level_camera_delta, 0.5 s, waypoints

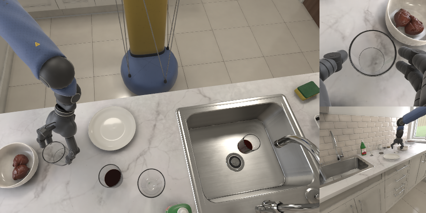R -355 786 190, -34 80 -50, -83 0 56, 93, tips 0 -59 177, 15 57 178, -15 57 178. Camera 1772, 3 90 43, 100 -3 0

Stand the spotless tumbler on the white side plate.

R498506496500500500475t500512500i500484500m500485500
